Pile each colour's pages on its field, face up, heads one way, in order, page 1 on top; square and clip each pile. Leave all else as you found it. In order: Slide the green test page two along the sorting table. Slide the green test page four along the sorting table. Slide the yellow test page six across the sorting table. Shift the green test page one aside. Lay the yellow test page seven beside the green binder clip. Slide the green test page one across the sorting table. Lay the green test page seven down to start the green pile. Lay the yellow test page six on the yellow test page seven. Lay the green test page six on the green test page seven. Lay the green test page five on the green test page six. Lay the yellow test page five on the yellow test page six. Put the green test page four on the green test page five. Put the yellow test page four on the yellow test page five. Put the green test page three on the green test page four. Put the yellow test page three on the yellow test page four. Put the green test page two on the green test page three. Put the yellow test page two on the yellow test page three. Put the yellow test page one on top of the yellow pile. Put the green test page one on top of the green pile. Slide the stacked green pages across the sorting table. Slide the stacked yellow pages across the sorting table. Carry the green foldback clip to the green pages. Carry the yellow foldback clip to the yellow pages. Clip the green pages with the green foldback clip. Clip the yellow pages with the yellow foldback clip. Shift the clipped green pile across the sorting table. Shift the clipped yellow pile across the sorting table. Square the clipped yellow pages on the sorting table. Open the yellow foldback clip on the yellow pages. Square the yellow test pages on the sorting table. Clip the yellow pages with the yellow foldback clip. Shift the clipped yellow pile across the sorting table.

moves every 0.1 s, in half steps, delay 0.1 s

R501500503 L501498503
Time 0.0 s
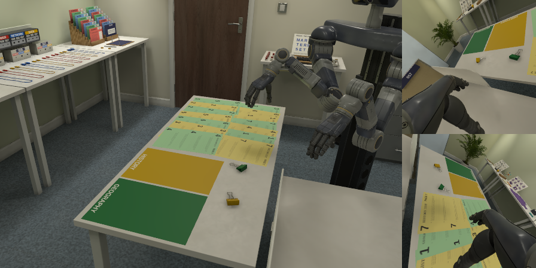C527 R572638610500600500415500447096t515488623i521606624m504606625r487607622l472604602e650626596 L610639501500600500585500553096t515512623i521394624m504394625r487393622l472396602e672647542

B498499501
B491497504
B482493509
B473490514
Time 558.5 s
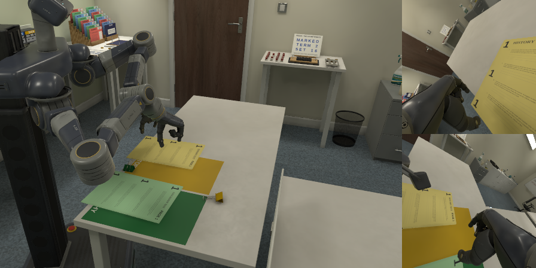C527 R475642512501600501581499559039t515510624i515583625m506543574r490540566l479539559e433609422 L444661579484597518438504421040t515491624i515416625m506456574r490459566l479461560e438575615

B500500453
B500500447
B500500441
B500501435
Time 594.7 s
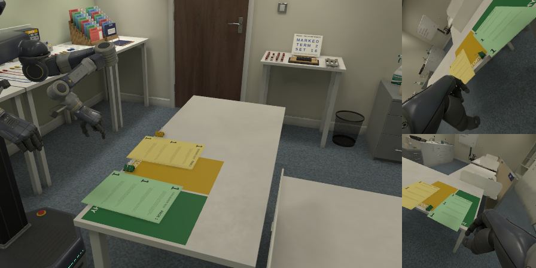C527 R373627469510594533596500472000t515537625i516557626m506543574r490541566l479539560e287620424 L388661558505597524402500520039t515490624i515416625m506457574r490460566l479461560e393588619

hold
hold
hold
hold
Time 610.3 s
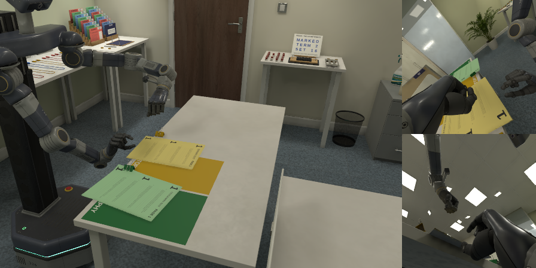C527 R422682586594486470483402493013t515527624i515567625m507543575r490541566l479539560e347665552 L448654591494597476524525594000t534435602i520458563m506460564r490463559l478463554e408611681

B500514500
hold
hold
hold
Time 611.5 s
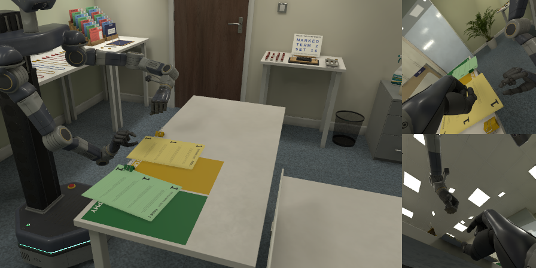C527 R424682591596489475487401494013t515527624i515567625m507543575r490541566l479539560e348665556 L450657600494597477523524594000t534435602i520458563m506460564r490463559l478463554e409613689

R496498514489476515500 L502552551500498500500e482524525
R497498507492486508500 L500530530e489510515
L498508510
R498500499500498500500
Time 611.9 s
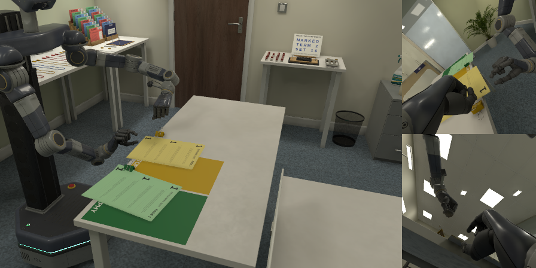C527 R424682594599496488496400500013t515527624i515567625m507543575r490541566l479539560e345665545 L450666609494597476522525594000t534435602i520458563m506460564r490463559l478463554e405618695

hold
hold
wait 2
R515498496 L499522497
R532498492 L499548497501500498500
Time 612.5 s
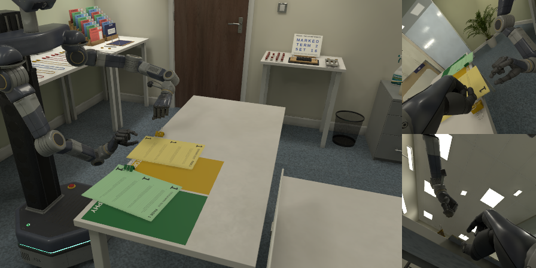C527 R424682594599496489496400500013t515527624i515567625m507543575r490541566l479539560e345665545 L450666609494597476522524594000t534435602i520458563m506460564r490463559l478463554e405618695

R538498488 L498558499
R538498488 L500552500
R537498490 L498530499e502512490
R533498490500502500500
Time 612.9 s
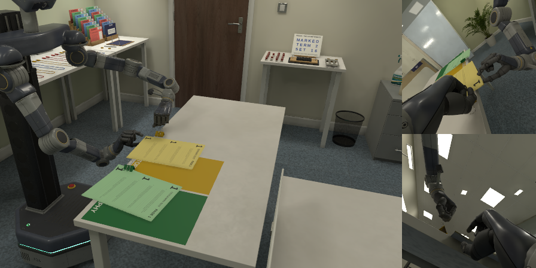C527 R432682593599496489496400500013t515527624i515567625m507543575r490541566l479539560e349663547 L451677609495597477522524595000t534435602i520458563m506460564r490463559l478463554e404625693

R518498493 L497498501
hold
R498498499
hold
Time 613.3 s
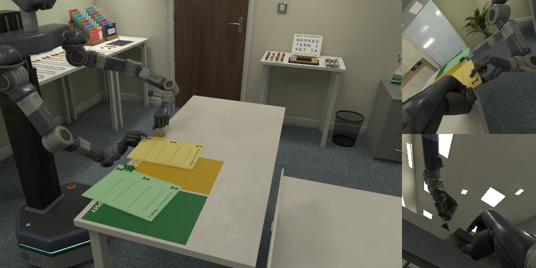C527 R437682591599496488496400500013t515527624i515567625m507543575r490541566l479539560e352662549 L451679609495597477522524595000t534435602i520458563m506460564r490463559l478463554e404625693

Rt500503500i500497500
Ri500496500
Rt500503500i500496500
Rt500503500i501496500
Rt500503500i501496500
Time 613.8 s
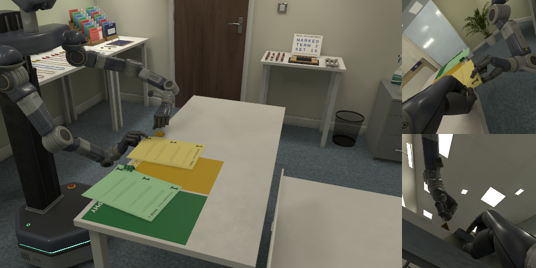C527 R437682591599496488496400500008t515530624i515563625m507543575r490541566l479539560e352662549 L451679609495597477522524595000t534435602i520458563m506460564r490463559l478463554e404625693

Ri501496500
Rt500503500i500496500
Rt500503500i500496500
Rt500503500i500496500
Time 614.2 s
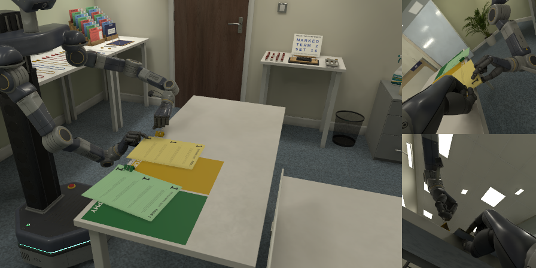C527 R437682591599496488496400500002t515533624i516558625m507543575r490541566l479539560e352662549 L451679609495597477522524595000t534435602i520458563m506460564r490463559l478463554e404625693

Rt499503500i500495500
Rt500503500i501495500
Rt500503501i501495500
Rt500503500i501495499
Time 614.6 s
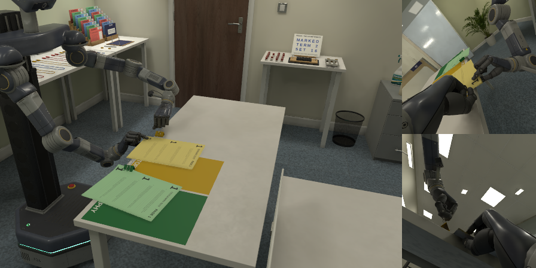C527 R437682591599496488496400500000t515537624i516553626m507543575r490541566l479539560e352662549 L451679609495597477522524595000t534435602i520458563m506460564r490463559l478463554e404625693

Rt500505500i501494499
Rt500507499
hold
Rt500506498
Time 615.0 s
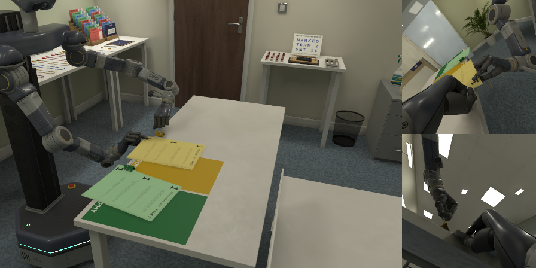C527 R437682591599496488496400500000t515537626i517552626m507543575r490541566l479539560e352662549 L451679609495597477522524595000t534435602i520458563m506460564r490463559l478463554e404625693

Rt501512496i502489496m500500498r500500499l500500498
Rt502518493i503482493m500500497r500500497
Rt502521492i503480492m500500497l501500497
R498498499501500498500t502522492i504480491m500500497r500500497 L498502499
R496496498505500493500m500500497r500500497l501501497 L498512499
R497494497509498491500t502522492i504480491m500500497 L498518499
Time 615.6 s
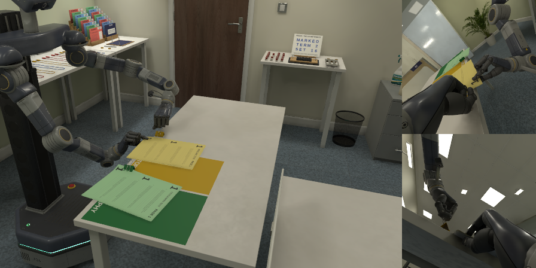C527 R437682591599496488496400500000t515537625i517551626m507543571r490540563l479539557e352662549 L451679609495597477522524595000t534435602i520458563m506460564r490463559l478463554e404625693

R496492498509498489500m500500497r500500497l500500498 L498520499
R496492498509500491500m500500497r500500497l500500498 L498528499
Rm500500497l500500498 L497536501
Rm500500497r500501497l500501498 L498544504
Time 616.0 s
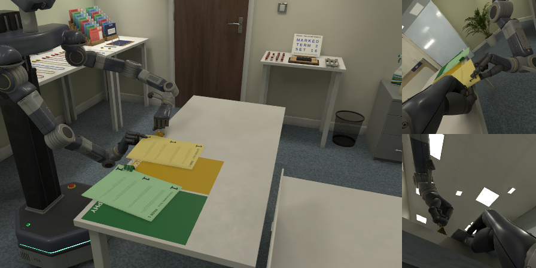C527 R436680591599489489489401494000t515539625i516553626m507544567r490540559l479539554e353662554 L451680608496597475522525594000t534435602i520458563m506459561r490463559l478463554e404626692

Rm500500497l500501498 L498550504m499500504
R503502503500502500500m500501498 L497548501
R507502510500504500500m500501498r499501499l500501499 L497542501m499500507
R506500516500506500500m500501499 Lm500500508
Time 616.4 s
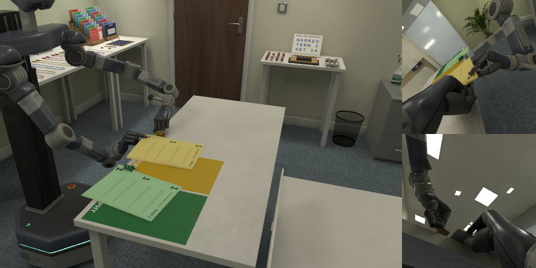C527 R436680591599489488488401493000t515539625i516553626m507544564r490541557l479541552e353662555 L451683608496597475522525594000t534435602i520458563m505458557r490463559l478463554e403628691

R506500516500508500500r499502499 Lm500500509
R508500517500508500500 Lm500500510
R508500517499508502500 Lm500500510
R506502516499508502500 Lm500500511
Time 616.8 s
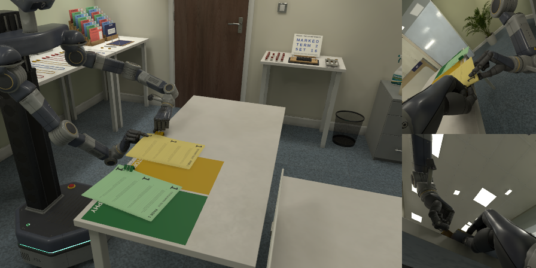C527 R437680595598488483487401494000t515539625i516553626m507545563r490543556l478541551e354661562 L451683608497597475522525594000t534435602i520458563m505458558r490463559l478463554e403628691

R506502516500508500500 Lm500501510
R505502513500506500500 L496534498m500502511
L496526498m500502511
R503500499 L496518498m501501512e504496495
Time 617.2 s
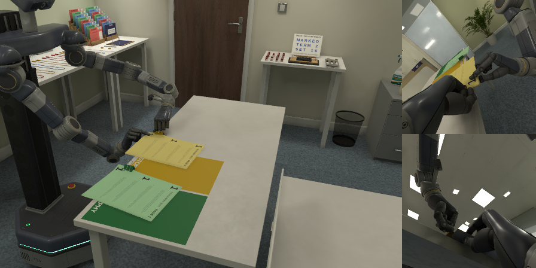C527 R438680598597488477487401495000t515539625i516553626m507545563r490543556l478541551e355660570 L451683609497597475522525594000t534435602i520458563m505459559r490463559l478463554e403628691

L496514498m501501513
L496512500m500501513
L496510500
L496506498m500500510
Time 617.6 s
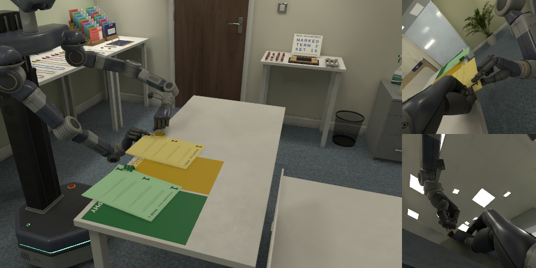C527 R438680598597489477488401495000t515538625i516553626m507545563r490543556l478541551e355660570 L451680609496597475522525594000t534435602i520458563m506461565r490463559l478463554e404626692

R498500499 L495496496
L495480496
L495460498
L496442500m499500496e508468508
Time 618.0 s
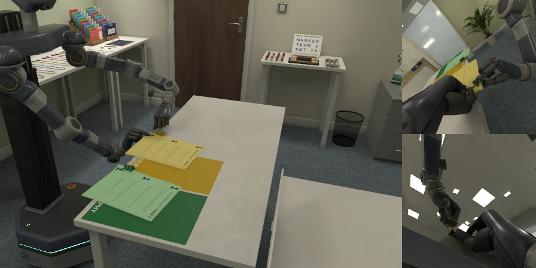C527 R439681598597489477488401495000t515539625i516553626m507545563r490543556l478541551e355661570 L451678608495597476522524594000t534435602i520458563m506462575r490463559l478463554e404625693

L497438501m499500492e508464508
L498450499m500500492e505474502
L499476497m500500494
Lm500499496
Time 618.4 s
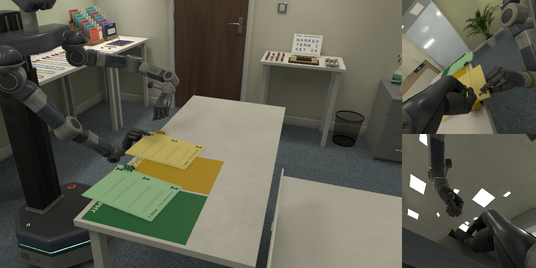C527 R439681598597489477487401495000t515539625i516553626m507545563r490543556l478541551e355660570 L451666609495597477522524595000t534435602i520458563m505461568r490463559l478463554e405618695

L496500498
hold
hold
hold
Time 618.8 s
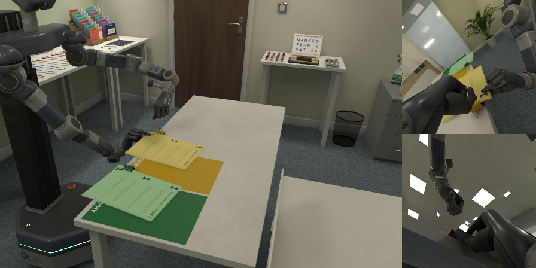C527 R439681598597489477488401495000t515539625i516553626m507545563r490543556l478541551e355660570 L451666609495597477522524595000t534435602i520458563m505460564r490463559l478463554e405618695

hold
Rt502519493i504481492 L500484509
Rt501508497i501492497m500499504r500499504l501499503 L503468519
R496500498t500494499i499507499m500498508r501496506l501498507 L504460521
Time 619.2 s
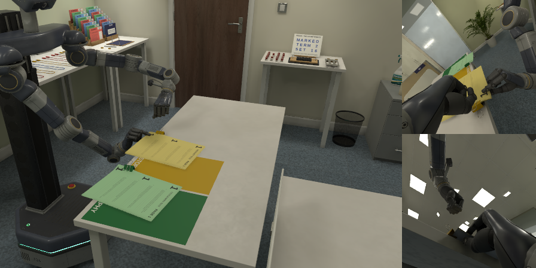C527 R439681598597489477488401495000t515539625i516553626m507545563r490543556l478541551e355660570 L451663610495597477522524595000t534435602i520458563m505460564r490463559l478463554e405618695

Rt500489499i499513499m500499507r500498509l500499505 L505460519
R498500499t500487500i499514499m499500506r500499506l500499503 L505462519e501478507
R496502498t500491500i499510500m499501505l500500502 L505464519e501476507
R486500502t500497500i499503500m500500502r500500502 L501478512
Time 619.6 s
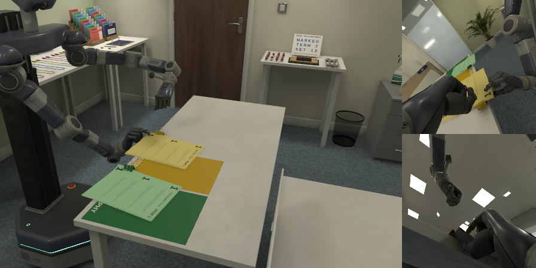C527 R439681598597489477488401495011t515528624i515565625m506543572r490540565l478540557e355660571 L453655615495597477522524595000t534435602i520458563m505460564r490463559l478463554e405613698

R473500506m500500502
R467498505l500500501
R462498507
R453500512l501500501
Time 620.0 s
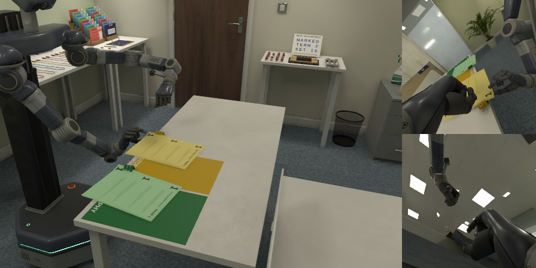C527 R433681600597489477488401495013t515527624i515567625m506543574r490540566l478539559e353662568 L453653616495597477522524595000t534435602i520458563m505460564r490463559l478463554e405612699

R450498513
R468498508
R488498501
L498498499
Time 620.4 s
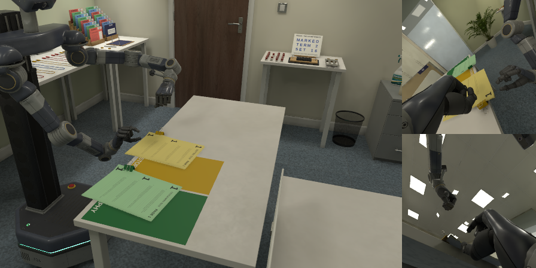C527 R425681602597489477488401495013t515527624i515567625m506543574r490540566l479539559e351664564 L453653616495597477522524595000t534435602i520458563m505460564r490463559l478463554e405612699

hold
R501498498499502502500 L497504497
R516496498496504509500 L493536482
R529494498491504516500 L487568466
R533494495493504512500 L487580466e503540477
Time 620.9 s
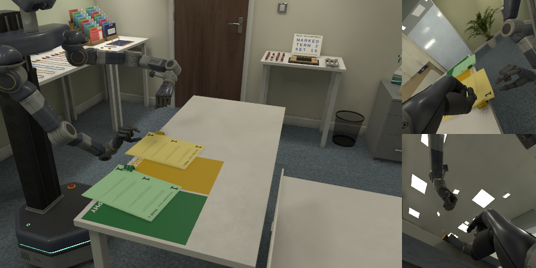C527 R427681602597492476491400497013t515527624i515567625m506543574r490540566l479539559e351664563 L452657614495597477522524595000t534435602i520458563m505460564r490463559l478463554e405614698

R528498491498502505500 L490578474e500536480
R526498490 L495570487e497538481
R525498489 L495560496e496532485
R525500489 L496536498e500514491
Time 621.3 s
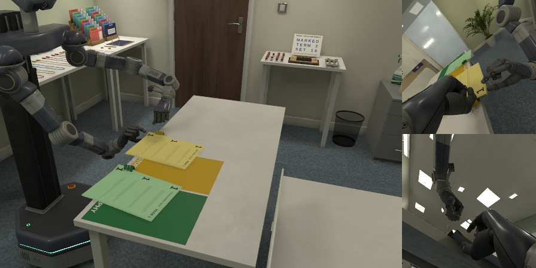C527 R434681601597497474497400500013t515527624i515567625m506543574r490540566l479539559e353662562 L451674609495597477522524595000t534435602i520458563m505460564r490463559l478463554e405623694

R523498488 Le502504495
R513498490 L498498499500500500500
hold
hold
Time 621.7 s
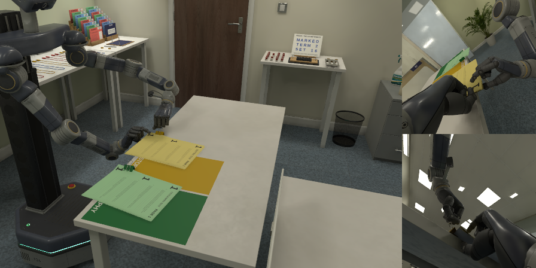C527 R439681598597496474496400500013t515527624i515567625m506543574r490540566l479539559e355661563 L451679609495597477522524595000t534435602i520458563m505460564r490463559l478463554e404625693

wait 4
Rt500504500i500496500
hold
hold
Rt500503500i500496500
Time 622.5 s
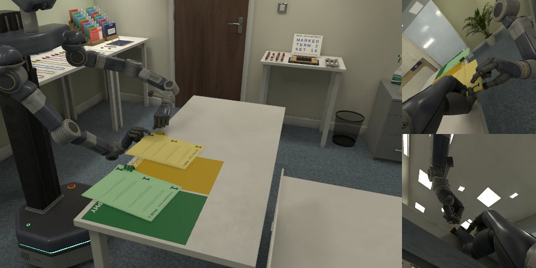C527 R439681598597497474497400500009t515530624i515564625m506543574r490540566l479539559e355661563 L451679609495597476522524595000t534435602i520458563m505460564r490463559l478463554e404625693

Rt500503500i500496500
hold
Rt500503500i501496500
Rt500503500i501496500
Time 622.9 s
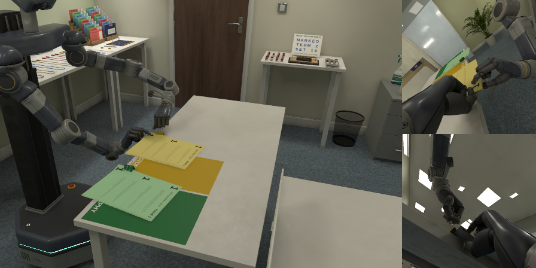C527 R439681598597497474497400500004t515533624i516560625m506543574r490540566l479539559e355661563 L451679609495597476522524595000t534435602i520458563m505460564r490463559l478463554e404625693

Rt500503500i501496500
Rt500503500i500496500
Rt500503500i500496500
Rt500503500i500496500
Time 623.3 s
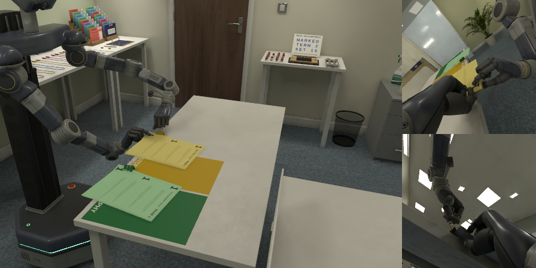C527 R439681598597497474497400500000t515537624i516555625m506543574r490540566l479539559e355661563 L451679609495597476522524595000t534435602i520458563m505460564r490463559l478463554e404625693

Rt500504501i501495500
Rt500504500i501495499
Rt500506500i501494499
Rt500508499
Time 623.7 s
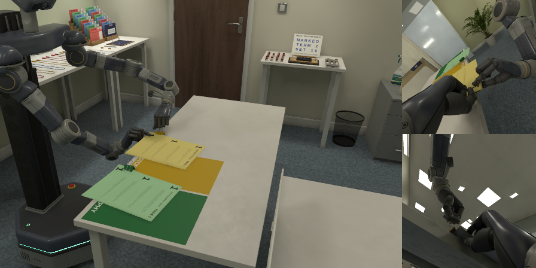C527 R439681598597497474497400500000t515538625i517554626m506543574r490540566l479539559e355661563 L451679609495597476522524595000t534435602i520458563m505460564r490463559l478463554e404625693

Rt500506499i500496499
Rt500511496i501491497m500500499r500500499l500500499
Rt501517494i502484494m500500497r500500497l500500497
Rt502522491i504478491
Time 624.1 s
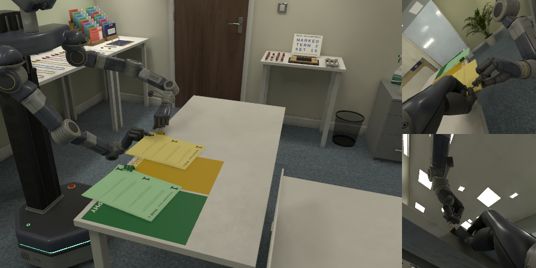C527 R439681598597497474497400500000t515539625i516554626m506543574r490540566l479539559e355661563 L451679609495597476522524595000t534435602i520458563m505460564r490463559l478463554e404625693

R498498499502500495500m500500497r500500497 L498506499
R498496499507498490500m500500497r500500497l501501498 L498516499
R498496499506498492500m500500497l501501498 L498520499
Rm500500497r500500497l501501498 L497524501
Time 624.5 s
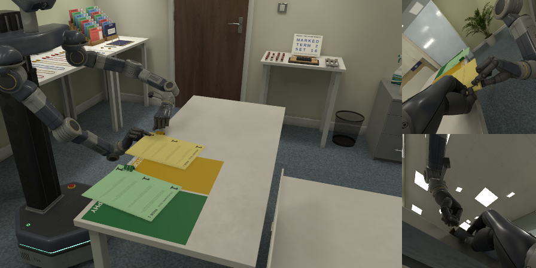C527 R439681599597493475492400497000t515539625i516554626m506544570r490540562l479540556e355661566 L451680608495597476522525594000t534435602i520458563m505460563r490463559l478463554e404625692

Rm500500497r500500497l500500498 L497532503m500500501
R499498497m500500497l500500498 L498542504
Rm500500497r500501497l500500498 L498546504
Rm500500497l500501498 L496548505m500500504
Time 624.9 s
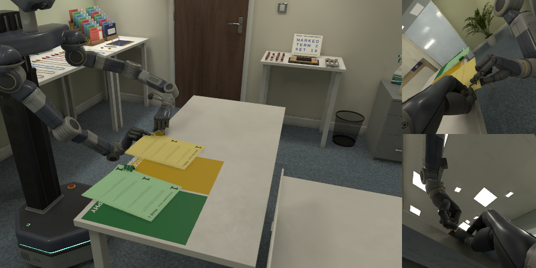C527 R439680598597492475491400497000t515539625i516554626m506544566r490540559l479541553e355660568 L451682608496597475522525594000t534435602i520458563m505459559r490463559l478463554e404627691

L496544505m500501504
Rm500501498r500501499
Lm500501507
Rm500501499r500501499 L496540505m500501508
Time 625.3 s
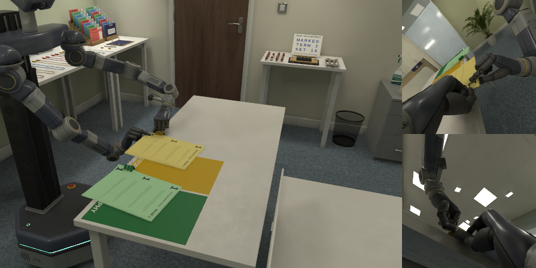C527 R439680598597492475491400497000t515539625i516554626m506544563r490541557l478541551e355660568 L451683608496597475522526594000t534435602i520458563m505458558r490463559l478463554e404628691

Rr499501499 Lm500501509
hold
Rr499501499 Lm501502509
Lm501502509
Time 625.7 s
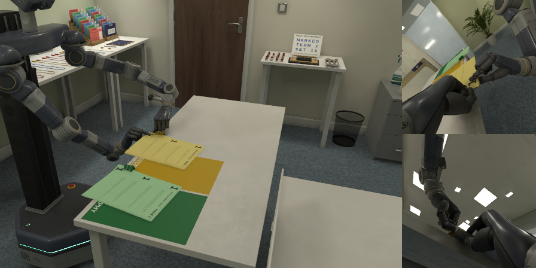C527 R439680598597492475491400497000t515539625i516554626m506545563r490542556l478542551e355660568 L451683608496597475522526594000t534435602i520458563m505458559r490463559l478463554e403628691

Lm500502510
Lm500502511
Lm500501512
Lm500501512
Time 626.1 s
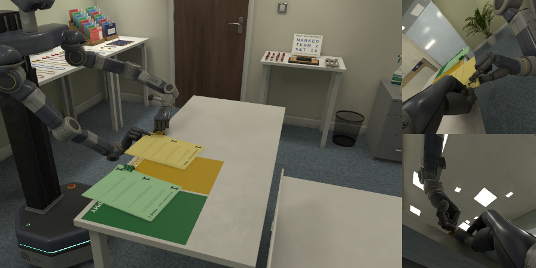C527 R439680598597492475491400497000t515539625i516554626m506545563r489543556l478542551e355660568 L451683609496597474522526594000t534435602i520458563m506461561r490463559l478463554e403628691

R503502499 Lm499500511
R503504497 Lm499499511
Lm499498511
hold
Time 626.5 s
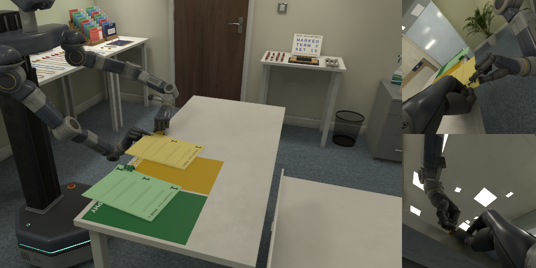C527 R439681598597492475491400497000t515539625i516554626m506545563r489543556l478542551e355660568 L451683609496597474522526594000t534435602i520458563m505462563r490463559l478463554e403628691

hold
Lm500498510
R503500499 Lm500497510
R504502502502502501500
R504502506502504501500
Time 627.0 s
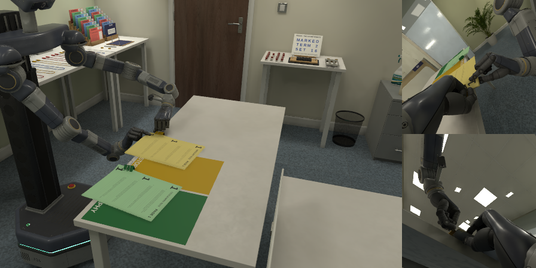C527 R439681599597492475491400497000t515539625i516554626m506545563r489543556l478542551e355660568 L451683609496597474522526594000t534435602i520458563m505461563r490463559l478463554e403628692

R503500508500504500500
R502502505500504500500 Lm501498510
R502502501
L493536495
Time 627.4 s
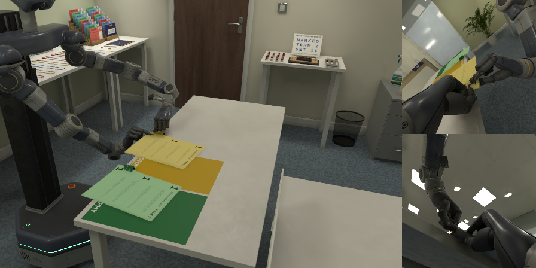C527 R439681600596492472491400497000t515539625i516554626m506545563r489543556l478542551e355660573 L451683609496597474522526594000t534435602i520458563m506460563r490463559l478463554e403628692

L493528495m500498509
L493520495
L495516496e505496493
L495514498e504494495
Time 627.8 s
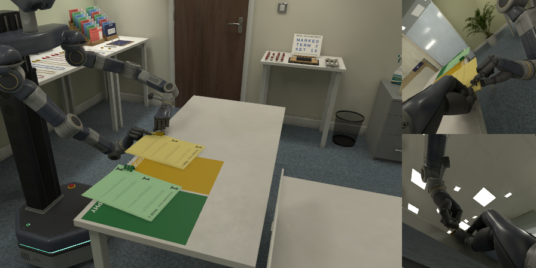C527 R440681600596493472491400497000t515539625i516554626m506545563r489543556l478542551e355659574 L451681609496597474522526594000t534435602i520458563m506459564r490463559l478463554e403628692

L495512498m499499508e502498496
L495506498e504496495
L495496498m499499506
L495482498
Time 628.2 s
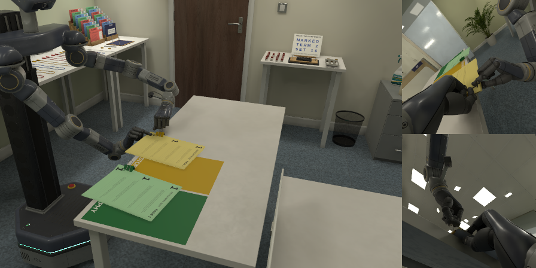C527 R440681600596493472492400497000t515539625i516554626m506545563r489543556l478542551e355660573 L451680609495597476522525594000t534435602i520458563m505459570r490463559l478463554e404626692

L495460498m500500502
L496444498m500500496
L497440501m500501494e508468506
L498448499m500500494e507470505
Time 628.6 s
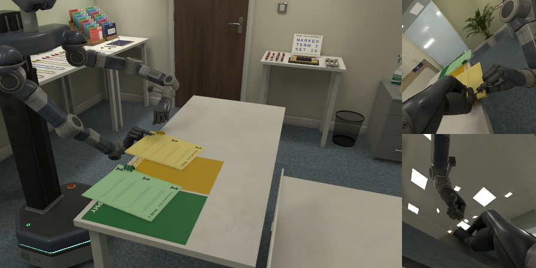C527 R440681600596493472491400497000t515539625i516554626m506545563r489543556l478542551e355660573 L451671609495597476522524594000t534435602i520458563m505458570r490463559l478463554e405622694

L498474499m500501495
L496494498
hold
hold
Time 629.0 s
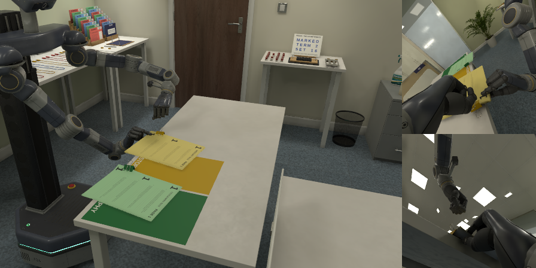C527 R440681600596493472492400497000t515539625i516554626m506545563r489543556l478542551e355660573 L451666609495597477522524595000t534435602i520458563m505459564r490463559l478463554e405618695

hold
hold
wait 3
R496496498 L498498499
R495496498
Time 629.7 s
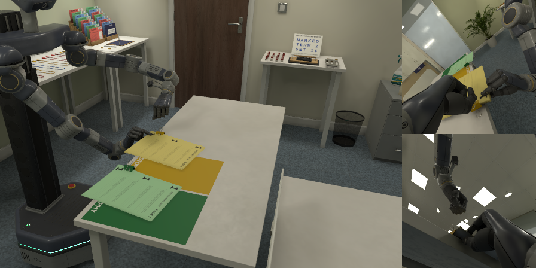C527 R440681600596493472492400497000t515539625i516554626m506545563r489543556l478542551e355660573 L451666609495597476522524595000t534435602i520458563m505459564r490463559l478463554e405618695

hold
hold
hold
Rt502520492i504480492 L500484509
